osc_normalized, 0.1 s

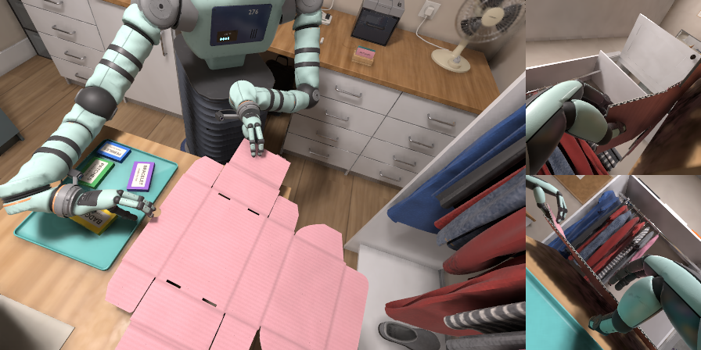R 588 -406 894, 33 62 -71, 34 62 70, 51, tips 13 7 104, 17 71 105, 4 72 105. L 525 -112 917, 82 -13 -56, -55 8 -83, 0, tips 13 -35 103, 19 -45 105, 3 -47 104. Base. Camera 910 -349 1439, -48 35 -80, 41 90 14

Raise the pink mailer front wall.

[0.038, 0.062, -0.013, 0.013, -0.005, 0.001, -0.12, 0.000, 0.016, 0.000, 0.000, -0.006, 0.000, 0.000, 0.000, 0.000, 0.000, 0.000, 0.000, 0.000, 0.000, 0.000, 1.00, 0.000, 0.000, 0.000, 0.000, 0.000, 0.000, 0.000, 0.000, 0.000, 0.000, 0.000, 0.000]
